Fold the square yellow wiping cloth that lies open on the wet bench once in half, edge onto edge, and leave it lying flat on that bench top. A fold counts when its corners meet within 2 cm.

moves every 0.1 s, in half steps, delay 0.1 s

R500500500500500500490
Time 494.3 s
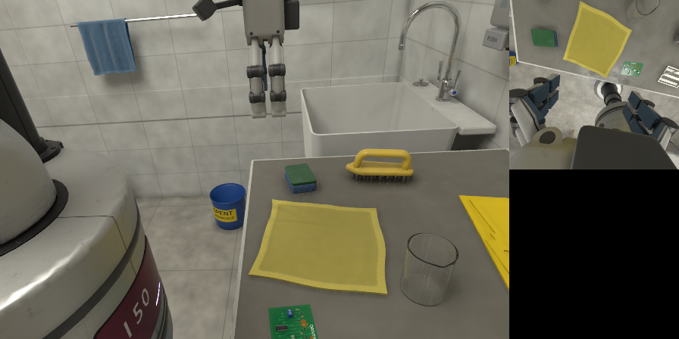C530 R501543375500600500495500400120e452426336

R501518512500502500500
R503544532500504500476
R504570551500506500500
R505584563500510500474
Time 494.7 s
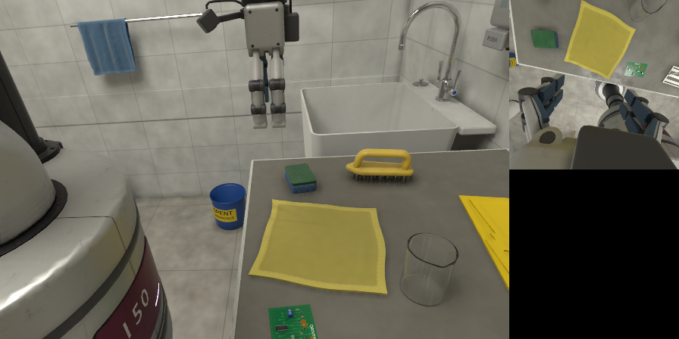C530 R501549379500600500493500400105e455428340

R503592564500510500500
R505592563502510499478
R505594563502510499500
R505596560502510499476
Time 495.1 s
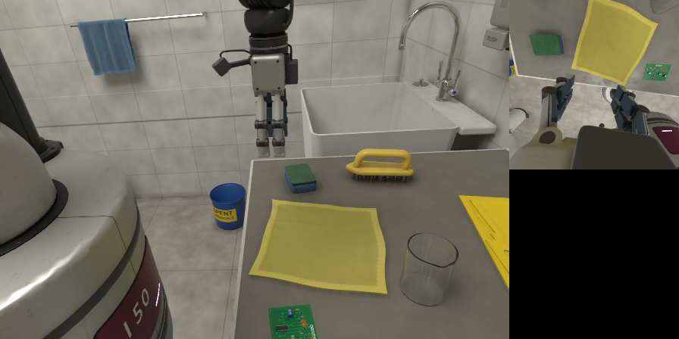C530 R502566391500600499487499401079e465439355

R504598558502508499500
R504598555502510499480
R504598548502510499500
R505594538503508500487
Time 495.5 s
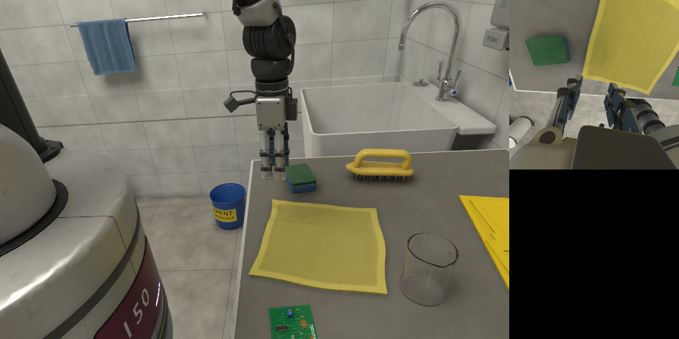C530 R503590405500600499478499402048e473456369

R502580528
R501562516
R500536507
R501514502
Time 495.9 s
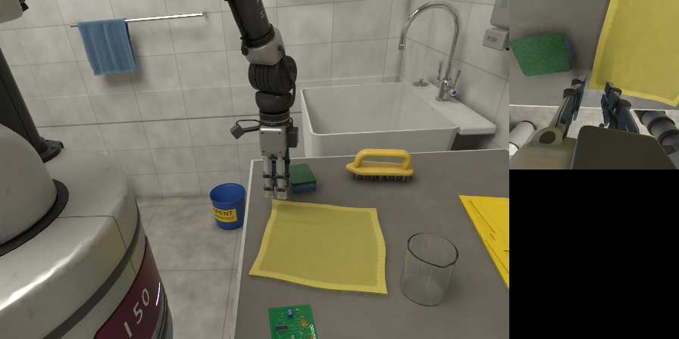C530 R504606410500600500476500403038e477471377

hold
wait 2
R500502500
R498506501500502500500
R498510501
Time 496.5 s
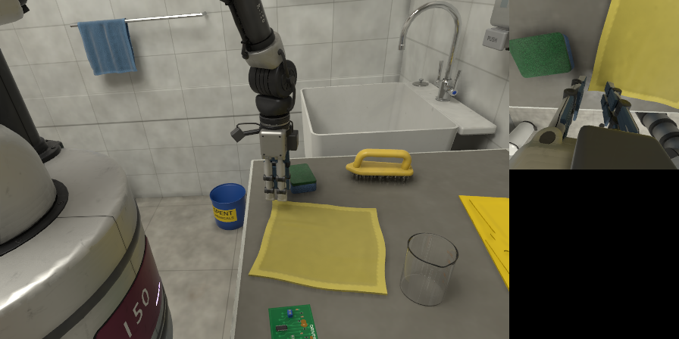C530 R504607410500600500476500403038e477472378

R498510501500502500500
R500510500500502500500
R500510500500502500500
R500510500
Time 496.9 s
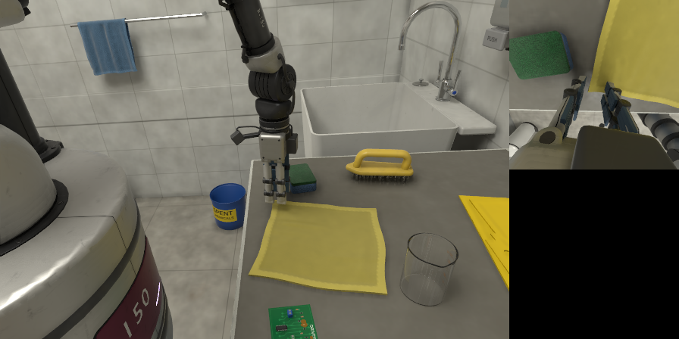C530 R503609410500600500475500403038e477474378

R498510501
R498512501
R500512500
R500512500
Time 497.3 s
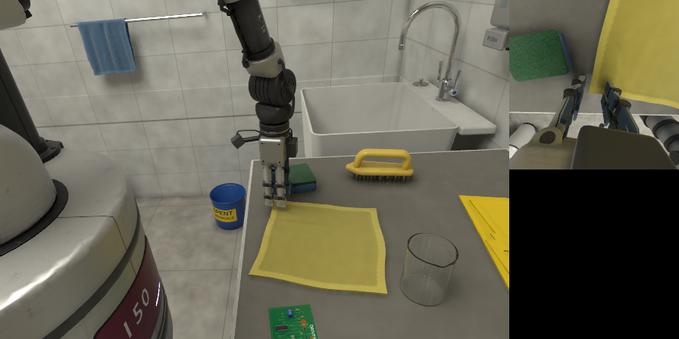C530 R503611411500600500474500403038e478476379

R500510500
R500512500
R500512500
R500512500
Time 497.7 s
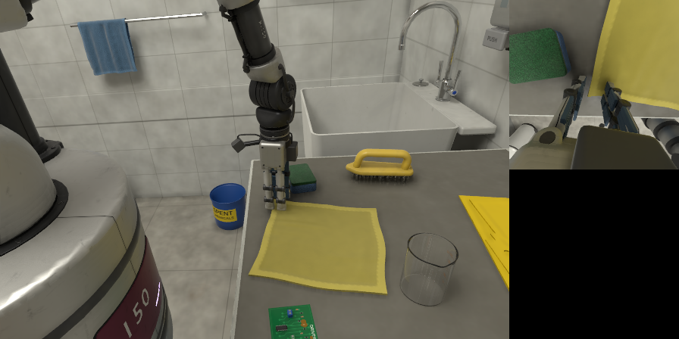C530 R503614411500600500474500403038e478478380

R500500500
hold
hold
hold
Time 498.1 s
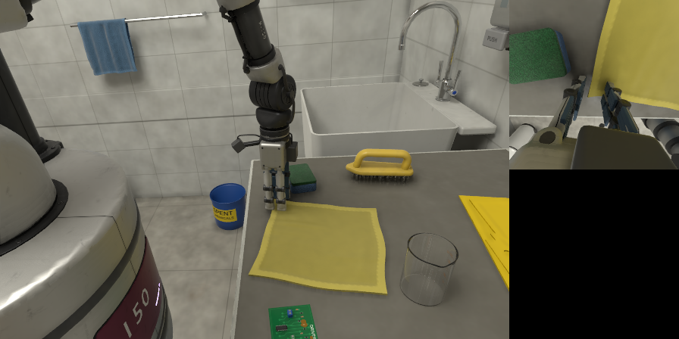C530 R503614411500600500474500403038e478478380

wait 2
R500504500
R499508498
R498508494
R497508485500500500462
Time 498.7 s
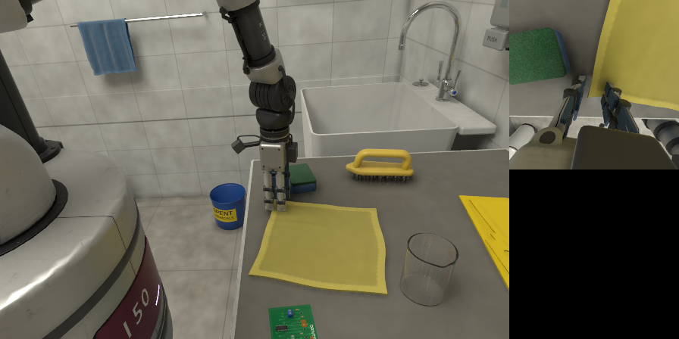C530 R503614411500600500474500403038e478478380

R495510479
R494508477
R495508486
hold
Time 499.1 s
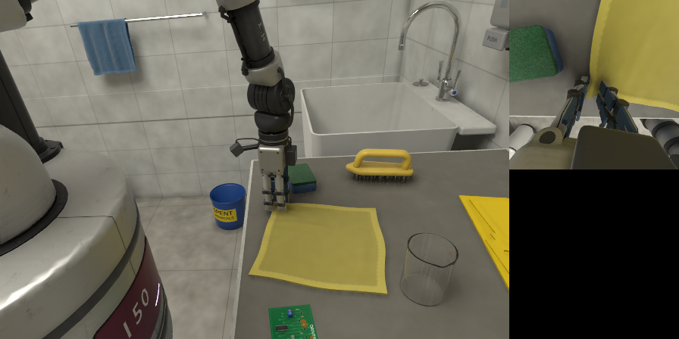C530 R503615407500600500474500403026e479477379

hold
hold
hold
R500508500
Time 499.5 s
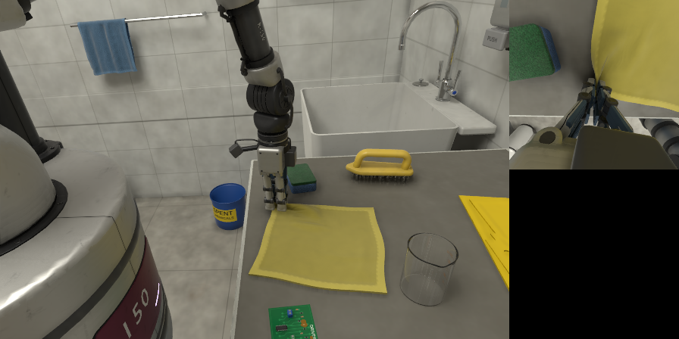C530 R502614406500600500474500403005e479477379

R499504498
R496482483500502500500
R492454464
R489426449500502500500
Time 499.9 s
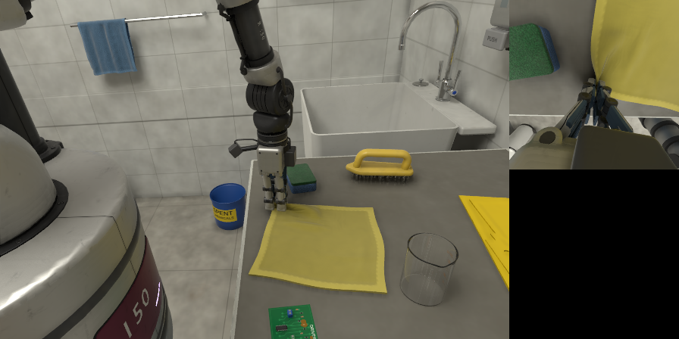C530 R502613405500600500474500404004e479475378

R486414441
R485412440498502501500
R484418435498504501500
R482446422
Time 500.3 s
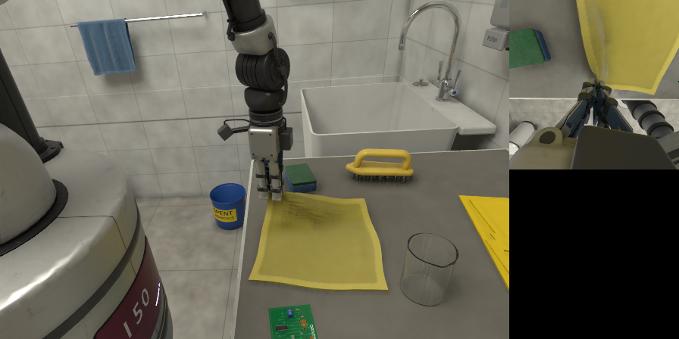C530 R499596393500600500473501404004e475457368

R479482410
R479530414498502501500
R484562428
R488570440500502500500
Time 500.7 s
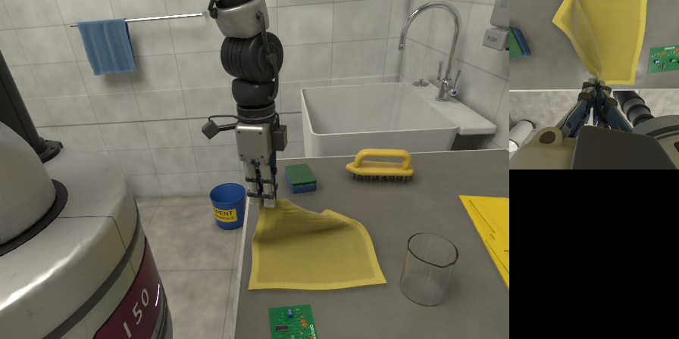C530 R495592376500600500471500404004e476449359

R491554455500502500500
R494530475
R497510492
hold
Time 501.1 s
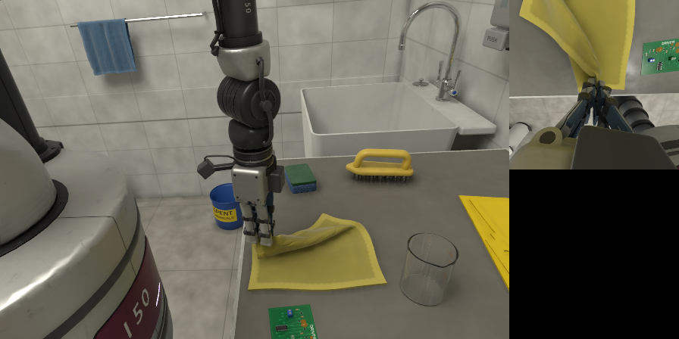C530 R493603366500600500470500405004e484458359

hold
hold
R494498477500492500500
R486500456500482500500
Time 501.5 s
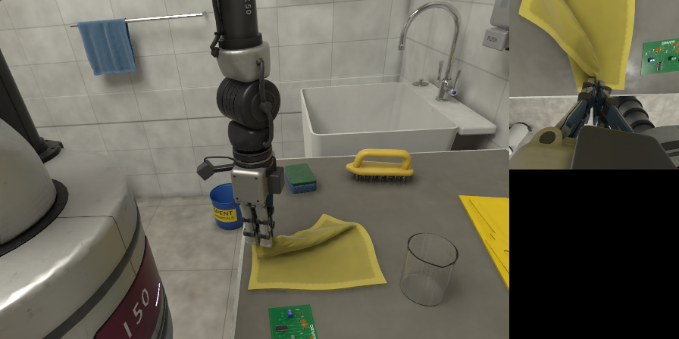C530 R493603366500600500470500405004e484458359

R486518449502476499500
R490534454500476500500
R495538465498480501500
R498528477500486500516
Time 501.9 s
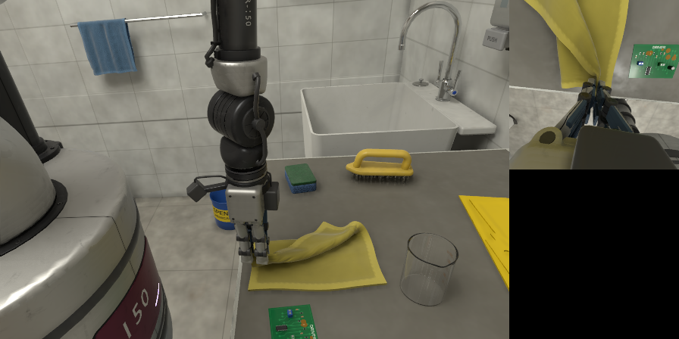C530 R490607356500600500485500401004e489461355

R499516488500492500500
hold
hold
hold
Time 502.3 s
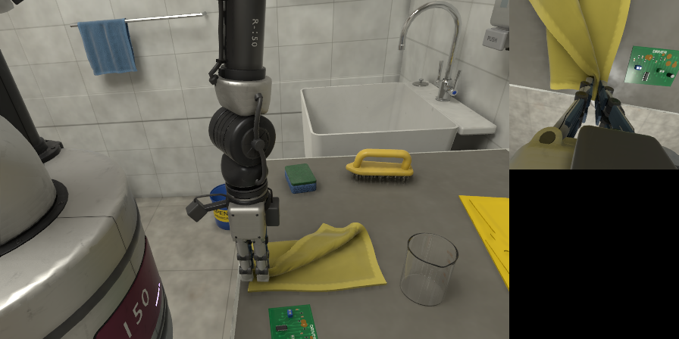C530 R490611353499600500492500400015e492465354

hold
R500496500500500500518
R500470500500498500500
R502442503500494500500
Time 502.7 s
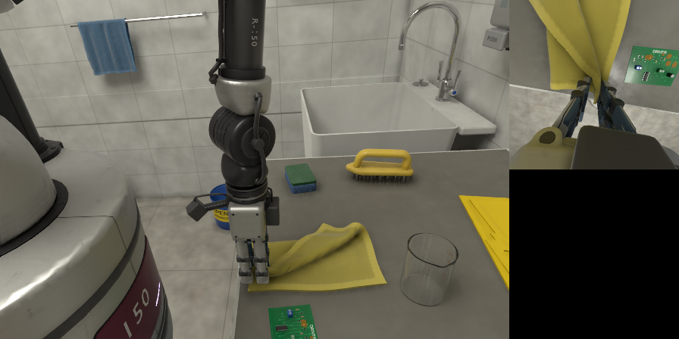C530 R490611353500600500492500400024e492464354

R516436516500482500500
R532452529500468500500
R546470541500462500500
R552482547500460500500
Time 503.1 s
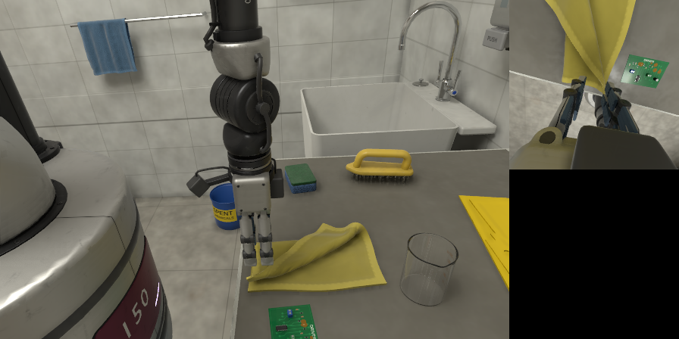C530 R493599356500600500505500400038e485453352

R553492548500462500500
R555498547500462500500
R556502549500462500500
R556504549502462499500
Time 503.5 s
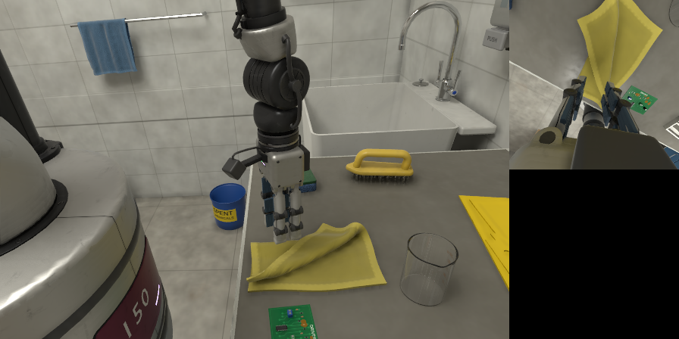C530 R505597367500600500533500406038e485454354

R553508548502462499500
R552512547502462499500
R552518547500462500500
R550524543500462500500
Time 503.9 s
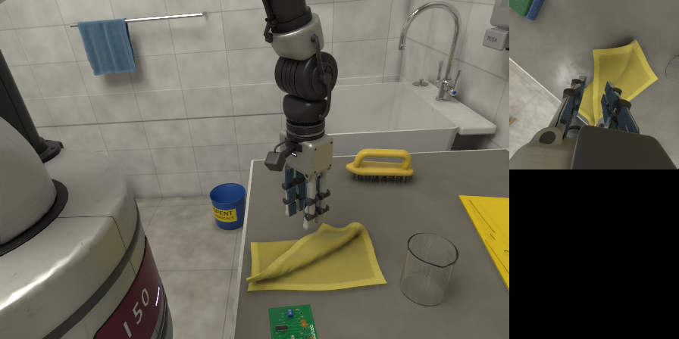C530 R515598376500600500556500417038e487460357

R540532536502464499500
R531536527502468499500
R517524515502482499500
hold
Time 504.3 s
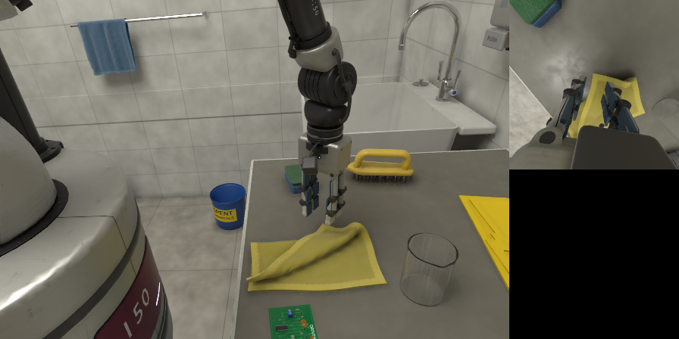C530 R525605385499600500578500438038e491470361

hold
hold
R498512497499504498500
R497522495499506498500
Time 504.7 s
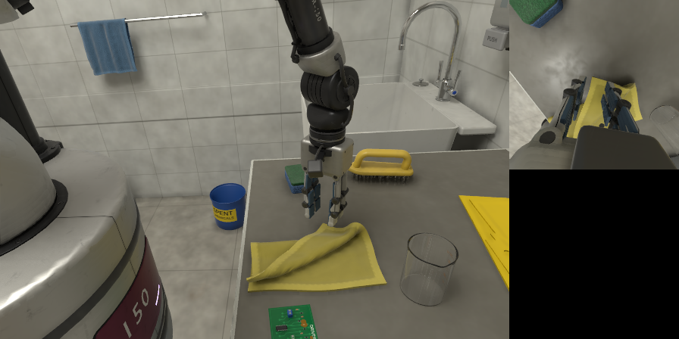C530 R526606385500600500580500440038e492471361

R495532496500504500500
R499534498
R500530500
R502524499
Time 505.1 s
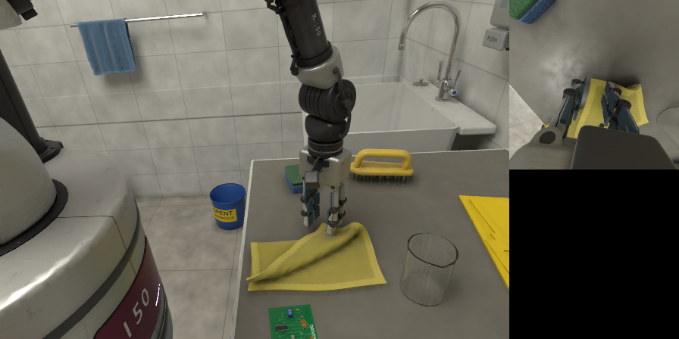C530 R526612385500600500578500438038e493475362

R507512495
R510508490500500500461
R515510487
R515508487
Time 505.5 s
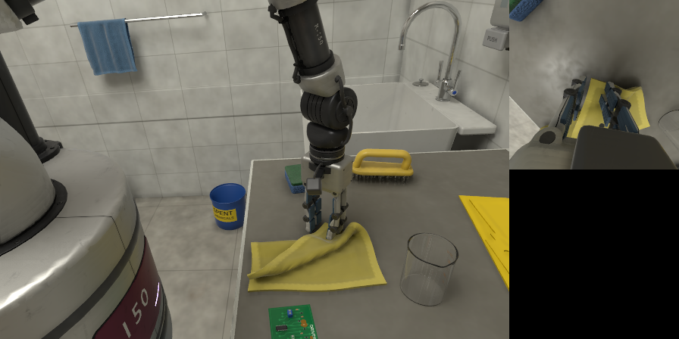C530 R527614384500600499578499438037e494478362

R510508493
R503508498
hold
hold
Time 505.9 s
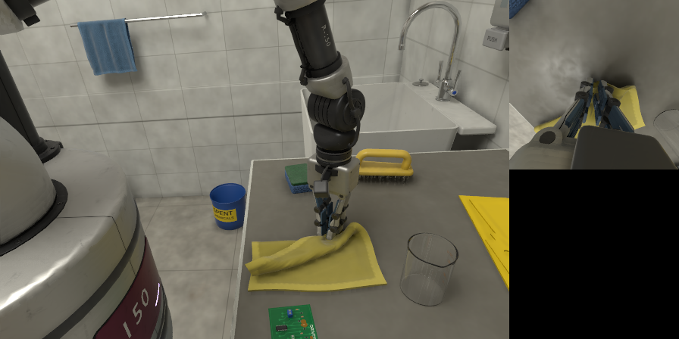C530 R529614382500600499578499437008e495478361

hold
hold
R498492487501512502500
R497474475501524502500
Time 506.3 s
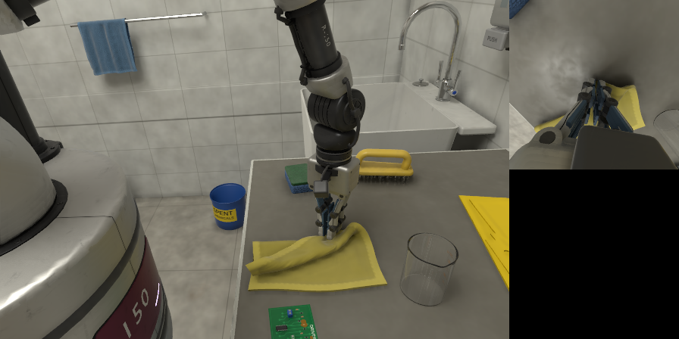C530 R529614382500600499578499437005e495478361

R497462468502532499500
R499456467500534500500
R499456467498534501500
R499458467498534501500
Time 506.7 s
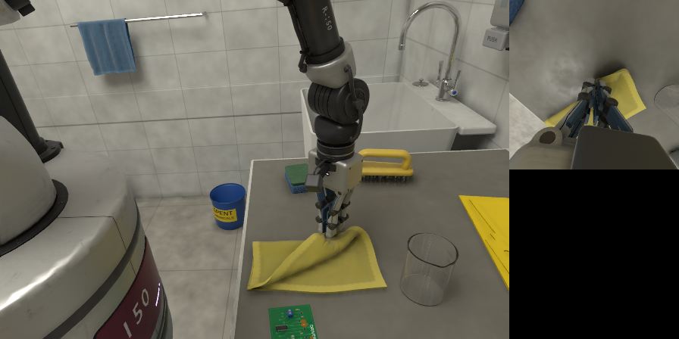C530 R528607376500600500563500423005e495471356

R501462463500534500500
R506468459500534500500
R517488459500534500500
R529508461498534501500
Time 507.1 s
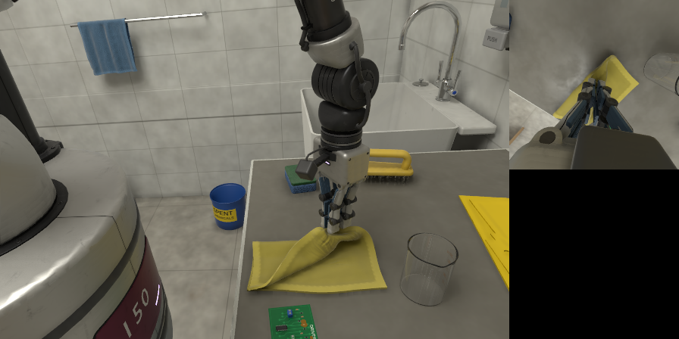C530 R529599368500600500542500409005e493463350

R532524466498534501500
R533530470500534500500
R529532475500532500500
R526528477499528498500
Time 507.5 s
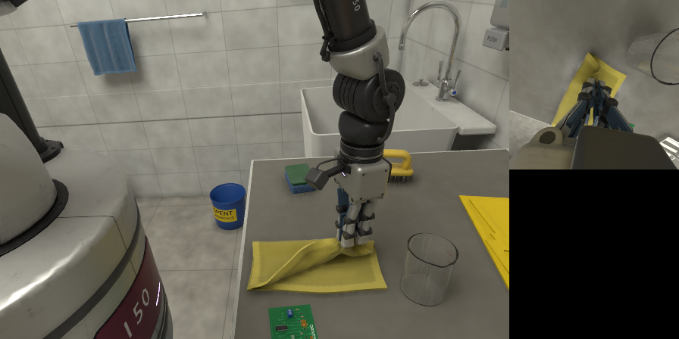C530 R534602361499600500521500402005e498467345

R517516486499516498500
hold
R500500500
R498500501
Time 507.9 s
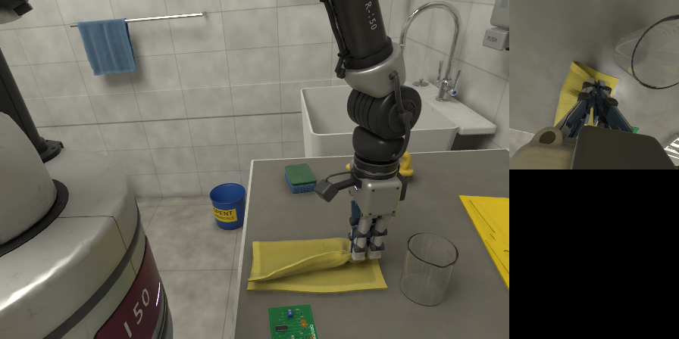C530 R539606357500600500505500400005e501471343

hold
hold
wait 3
R500500497
R507506483500504500500
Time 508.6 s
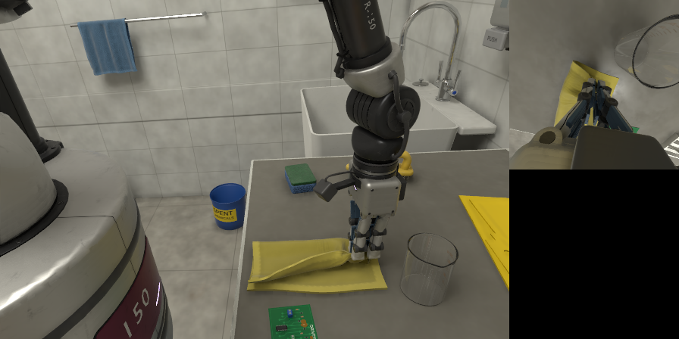C530 R539606357500600500506500400005e501471343

R512512468500506500500
R510520466500506500500
R506524477500506500515
R502516489
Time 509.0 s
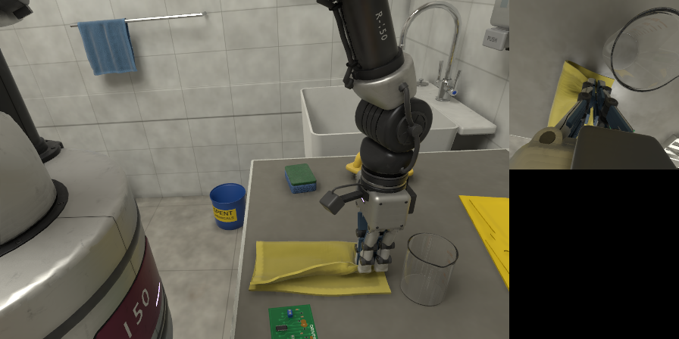C530 R540610351500600500502500400006e503473340

hold
hold
R498496501500500500511
R498472501
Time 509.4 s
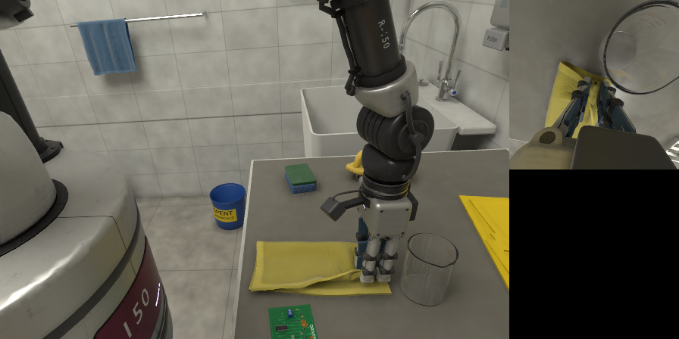C530 R541611350500600500501500400020e504474339

R498442501500498500522
R495416503
R485406506500498500525
R470406513500498500500
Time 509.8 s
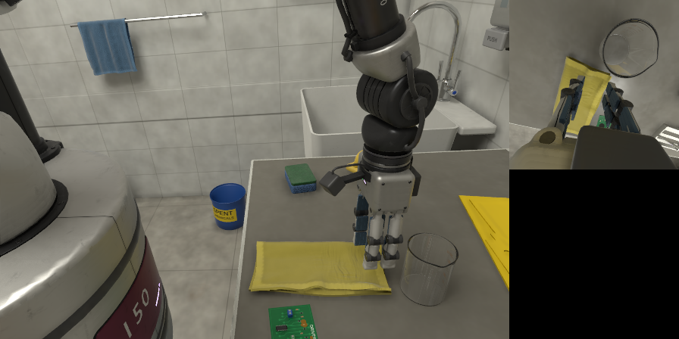C530 R540597351500600500502500400047e500465338

R453414520500498500525
R437426529
R424442534500498503524
R414458538
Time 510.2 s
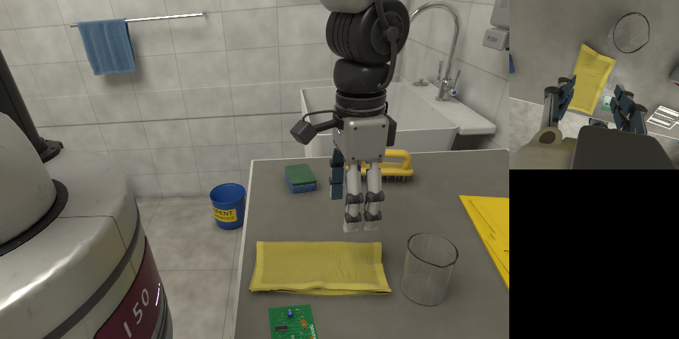C530 R529579356501600500503500400078e487449339

R413470539501498502519
R420482536500498500500
R437490529
R465498517
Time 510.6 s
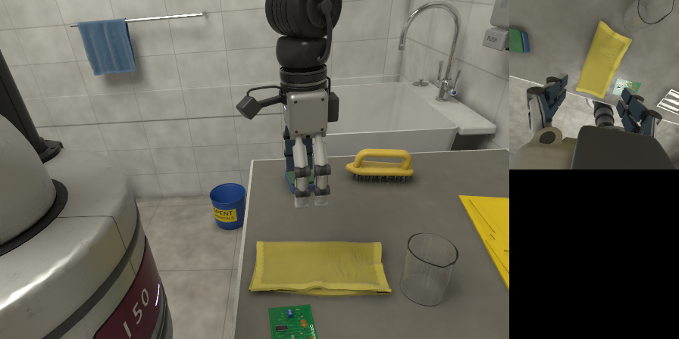C530 R511574364501600500505500400100e475439342

R489500505
hold
hold
hold
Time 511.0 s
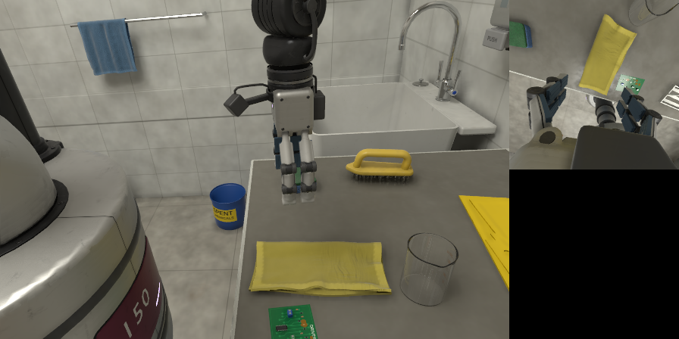C530 R509573365500600500505500400100e473438344

hold
hold
hold
hold
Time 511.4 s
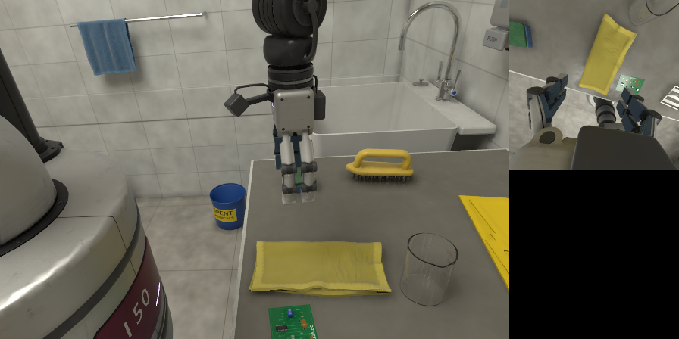C530 R509573365500600500505500400100e473438344

hold
hold
hold
hold
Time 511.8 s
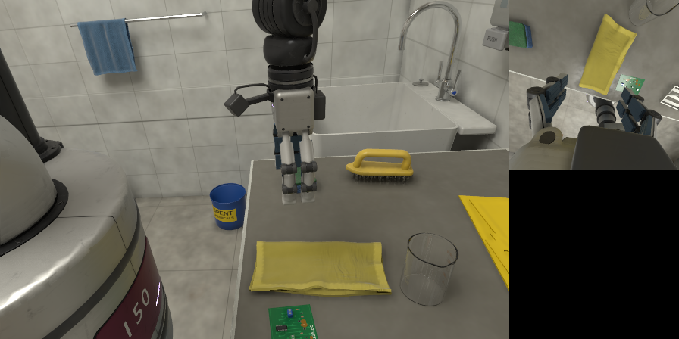C530 R509573365500600500505500400100e473438344

done
